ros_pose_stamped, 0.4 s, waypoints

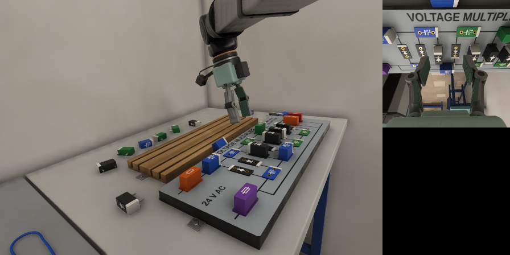R 530 -503 112, -26 -2 -97, 4 -100 1, 57. Base. Camera 279 -12 256, 63 -72 -30, -77 -63 -9
pose: {position: {x: 0.5302, y: -0.5028, z: 0.1120}, orientation: {x: 0.991, y: 0.019, z: -0.132, w: 0.007}}
gripper: {position: 0.0568}
base: {forward: 0.0000, left: 0.0000, turn_left: 0.000}

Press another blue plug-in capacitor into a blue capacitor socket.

pose: {position: {x: 0.6156, y: -0.4999, z: 0.0912}, orientation: {x: 0.964, y: 0.003, z: -0.267, w: 0.003}}
